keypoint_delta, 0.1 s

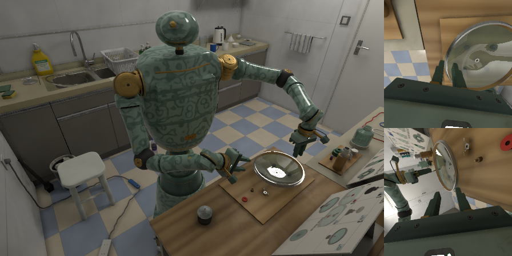R 218 640 677, 79 46 39, -40 88 -24, 36. L 490 669 777, 0 100 0, -93 0 -37, 20. Base. Camera 771, 0 56 83, 100 1 0

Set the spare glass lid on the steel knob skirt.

R520531508505507484500505488 L500500500 B500500500
